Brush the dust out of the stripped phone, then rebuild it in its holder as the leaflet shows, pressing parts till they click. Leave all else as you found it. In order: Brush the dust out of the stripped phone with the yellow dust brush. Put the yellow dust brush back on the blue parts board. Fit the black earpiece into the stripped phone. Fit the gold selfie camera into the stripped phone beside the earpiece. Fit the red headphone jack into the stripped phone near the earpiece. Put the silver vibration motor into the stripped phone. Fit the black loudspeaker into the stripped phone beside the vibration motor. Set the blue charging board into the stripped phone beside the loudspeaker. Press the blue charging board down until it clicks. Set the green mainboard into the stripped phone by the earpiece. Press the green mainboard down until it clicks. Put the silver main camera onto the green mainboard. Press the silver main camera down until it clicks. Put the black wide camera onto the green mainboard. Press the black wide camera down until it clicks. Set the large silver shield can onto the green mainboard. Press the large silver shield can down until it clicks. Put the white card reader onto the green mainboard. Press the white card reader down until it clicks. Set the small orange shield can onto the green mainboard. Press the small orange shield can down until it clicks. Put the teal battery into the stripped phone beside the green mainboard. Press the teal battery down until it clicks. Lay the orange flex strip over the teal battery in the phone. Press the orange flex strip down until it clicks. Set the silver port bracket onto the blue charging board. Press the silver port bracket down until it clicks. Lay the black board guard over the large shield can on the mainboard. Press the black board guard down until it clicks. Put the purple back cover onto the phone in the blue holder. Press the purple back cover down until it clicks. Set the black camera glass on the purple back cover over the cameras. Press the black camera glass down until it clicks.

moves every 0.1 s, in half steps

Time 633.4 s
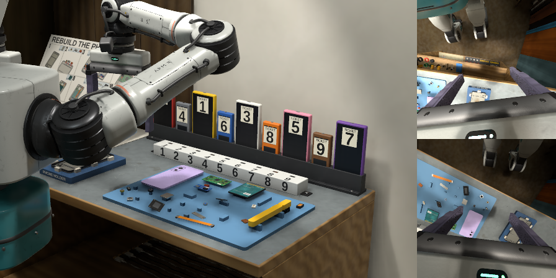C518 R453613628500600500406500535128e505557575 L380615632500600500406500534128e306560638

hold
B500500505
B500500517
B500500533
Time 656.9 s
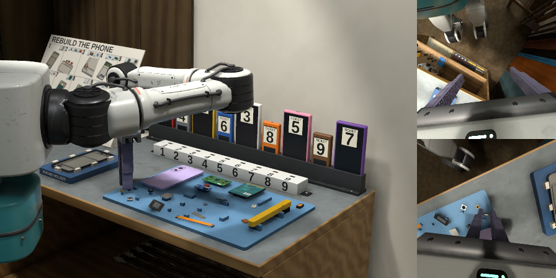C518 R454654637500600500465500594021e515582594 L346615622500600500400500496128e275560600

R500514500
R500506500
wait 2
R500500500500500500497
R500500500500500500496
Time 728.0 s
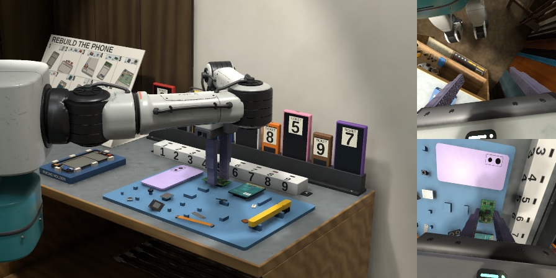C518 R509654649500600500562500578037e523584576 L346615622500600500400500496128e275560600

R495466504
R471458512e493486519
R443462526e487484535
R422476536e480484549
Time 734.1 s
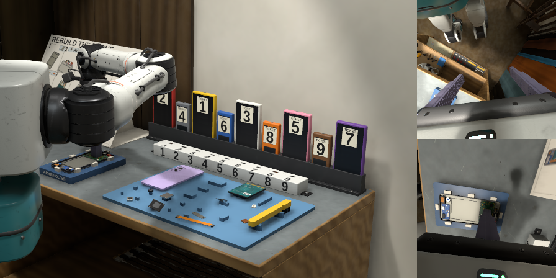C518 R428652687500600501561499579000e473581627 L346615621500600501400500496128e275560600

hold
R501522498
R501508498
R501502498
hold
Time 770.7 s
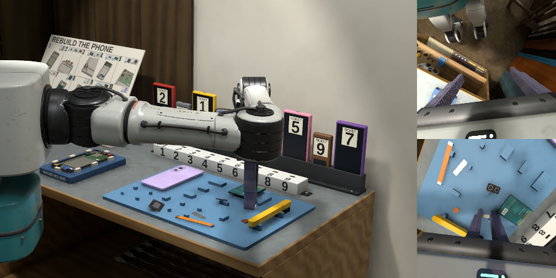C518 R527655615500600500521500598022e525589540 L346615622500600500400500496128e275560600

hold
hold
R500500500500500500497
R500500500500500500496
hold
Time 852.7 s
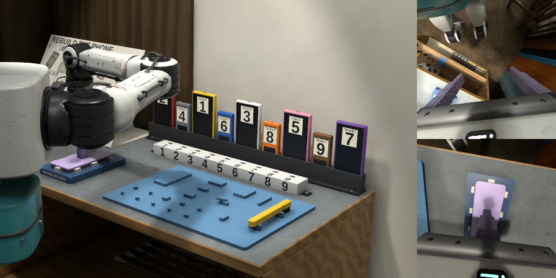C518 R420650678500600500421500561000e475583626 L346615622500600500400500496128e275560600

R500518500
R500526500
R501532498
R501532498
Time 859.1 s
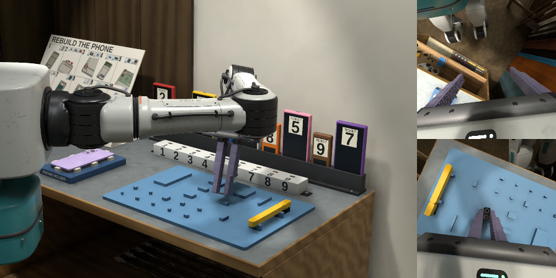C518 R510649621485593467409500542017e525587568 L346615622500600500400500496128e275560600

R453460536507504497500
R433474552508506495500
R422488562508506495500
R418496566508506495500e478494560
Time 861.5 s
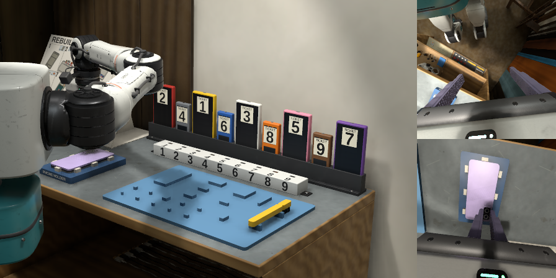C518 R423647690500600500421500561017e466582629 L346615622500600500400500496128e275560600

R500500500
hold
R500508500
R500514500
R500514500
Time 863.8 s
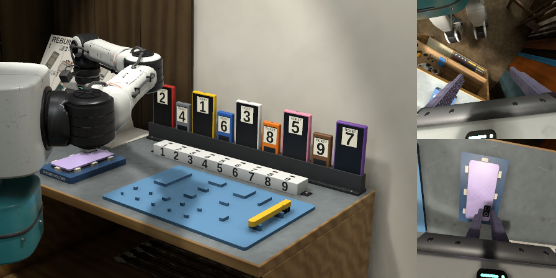C518 R423645690500600500421500561021e466581629 L346615622500600500400500496128e275560600

hold
hold
hold
R500506500
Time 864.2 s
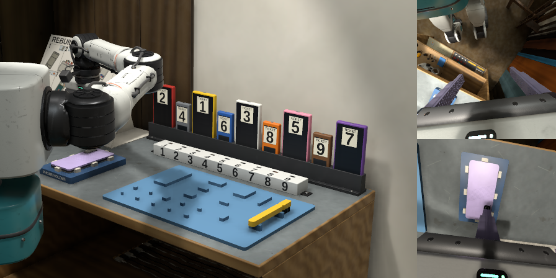C518 R423646690500600500421500561000e466581629 L346615622500600500400500496128e275560600

R500518500
R500522500
R500516500
R500512500
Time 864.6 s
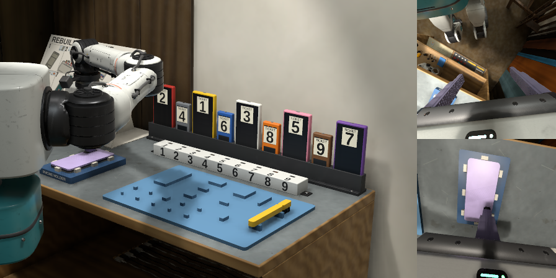C518 R423649690500600500421500561000e466583629 L346615622500600500400500496128e275560600

R500514500
R500520500
R500526500
R500530500
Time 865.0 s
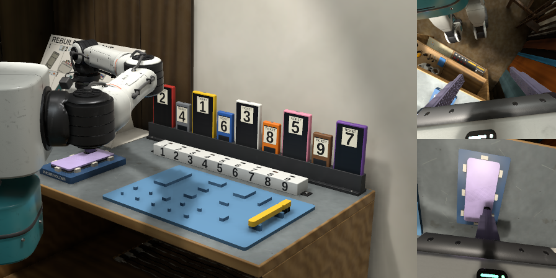C518 R423650690500600500421500561000e466583629 L346615621500600501400500496128e275560600

hold
R500522500
R501508498
R500502500
R500502500
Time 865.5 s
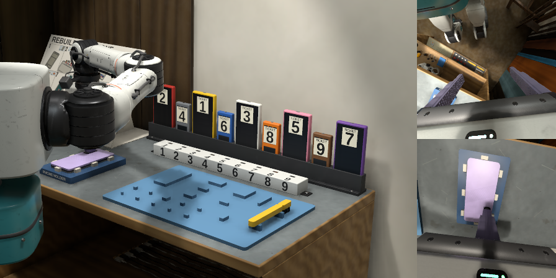C518 R423650690500600500421500561000e466583629 L346616622500600500400500496128e275560600

hold
hold
hold
R500480500500500500540
R501456498500500500540
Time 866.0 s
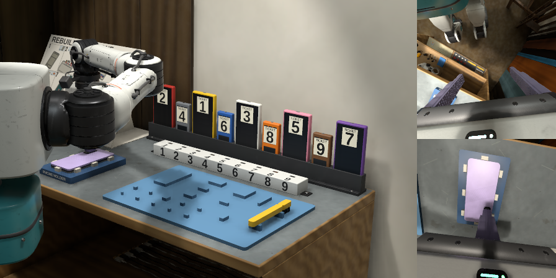C518 R423648690500600500421500561000e466583629 L346615622500600500400500496128e275560600

R500428496500500500540
R501412491500500500540
R503408476500500500540
R508416458500500500540
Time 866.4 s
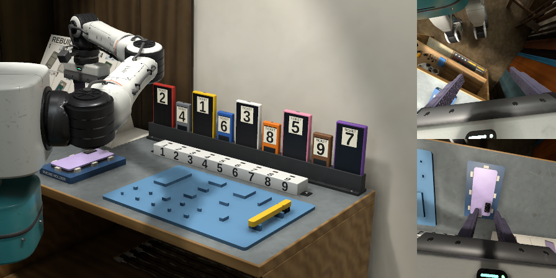C518 R423630688500600500421500561050e467574628 L346615622500600500400500496128e275560600

R513444435500500500540
R517474418498500499540
R515492424498500499538
R511500443
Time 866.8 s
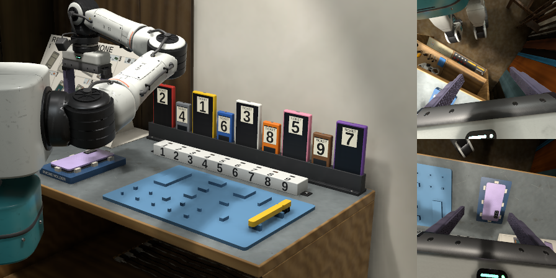C518 R426622672500600501421500561128e481571623 L346615622500600500400500496128e275560600

R506502468
hold
hold
hold
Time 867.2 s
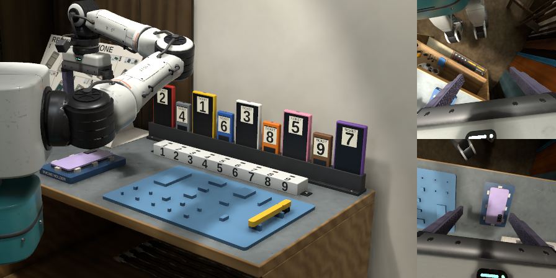C518 R427622668500600500421500562128e483571621 L346615622500600500400500496128e275560600

hold
hold
hold
hold
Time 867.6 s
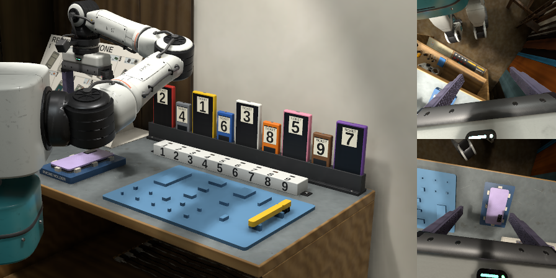C518 R427622668500600500421500561128e483571621 L346615622500600500400500496128e275560600

hold
hold
hold
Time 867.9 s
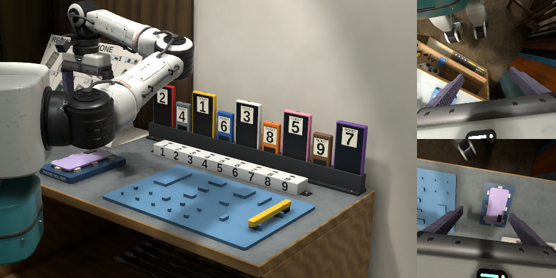C518 R427622668500600500421500561128e483571621 L346615622500600500400500496128e275560600

hold
hold
hold
hold
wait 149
done
